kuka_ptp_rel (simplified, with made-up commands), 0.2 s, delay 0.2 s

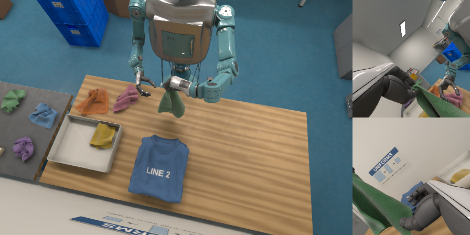R joints -7 14 -8 128 43 -32 57, 448 -96 1001, 36 93 -12, 93 -36 0, 42, tips 15 18 124, 21 75 125, 4 76 125. L joints 83 15 -32 59 109 -92 -54, 535 42 1209, -10 -52 -85, 15 84 -53, 0, tips 16 -44 123, 22 -58 126, 4 -48 122. Torso joints 326. Base. Camera 971 168 1982, -36 -8 -93, -20 98 -1

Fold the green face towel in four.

; hold
